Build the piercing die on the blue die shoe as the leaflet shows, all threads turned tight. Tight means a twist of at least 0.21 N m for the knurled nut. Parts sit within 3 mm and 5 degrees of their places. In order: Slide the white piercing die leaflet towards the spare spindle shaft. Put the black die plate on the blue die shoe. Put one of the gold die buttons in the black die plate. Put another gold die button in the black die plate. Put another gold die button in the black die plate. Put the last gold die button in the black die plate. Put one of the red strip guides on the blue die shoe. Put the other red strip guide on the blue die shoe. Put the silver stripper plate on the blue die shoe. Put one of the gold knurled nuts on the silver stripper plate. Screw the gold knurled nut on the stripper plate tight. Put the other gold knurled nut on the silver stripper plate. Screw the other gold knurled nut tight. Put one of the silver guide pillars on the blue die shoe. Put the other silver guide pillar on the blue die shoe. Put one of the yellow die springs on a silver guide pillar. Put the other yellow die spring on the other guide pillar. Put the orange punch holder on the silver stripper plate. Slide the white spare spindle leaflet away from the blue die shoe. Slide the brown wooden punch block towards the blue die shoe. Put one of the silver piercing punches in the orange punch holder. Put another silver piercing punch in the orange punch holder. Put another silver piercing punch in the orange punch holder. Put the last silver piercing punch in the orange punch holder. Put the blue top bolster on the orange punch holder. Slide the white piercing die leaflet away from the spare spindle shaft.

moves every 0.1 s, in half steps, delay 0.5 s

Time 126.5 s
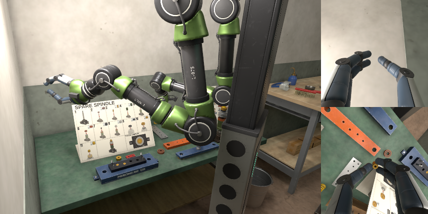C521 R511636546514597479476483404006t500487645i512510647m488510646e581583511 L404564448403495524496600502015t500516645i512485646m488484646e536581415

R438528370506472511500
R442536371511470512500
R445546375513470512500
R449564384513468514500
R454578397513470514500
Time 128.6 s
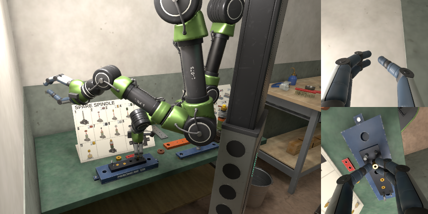C521 R478660489500600498525498403006t500487645i512510647m488510646e558583510 L403564448403496524496600502015t500516645i512485646m488484646e536581415

R502508502
hold
Rt500501500
hold
hold
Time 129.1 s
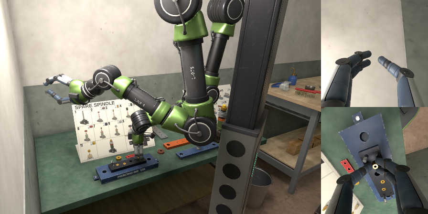C521 R478662489500600498525498403006t500487645i512510647m488510646e558583510 L403564448403496524496600502015t500516645i512485646m488484646e536581415

R502500500
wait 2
Rt500499500i500501500m500501500
Rt500498500i500503500m500503500
Rt500496500i500504500m500504500
Rt500495500i500505500m500505500
Rt500493500i500507500m500505500
Rt500493501m500504500
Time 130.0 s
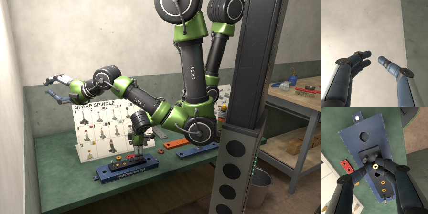C521 R478662489500600498525498403005t500487645i512510647m488510646e558583510 L404564448403495524496600502015t500516645i512485646m488484646e536581415

Rt500494501i500503500
hold
R502500502t500497501
hold
Rt500498501
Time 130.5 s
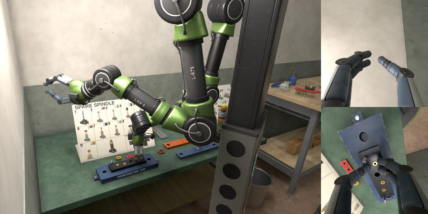C521 R478662489500600498525498403015t500483644i512515646m488515646e558583510 L403564448403495524496600502015t500516645i512485646m488484646e536581415

hold
Rt500499501
R502488502
R502468502
R503442514500502500500t500498500i500503500m500504500
R507424535500508500500t500500499
R514420567498516498500i500502500
R523428591498522498500
R531440610497528497500
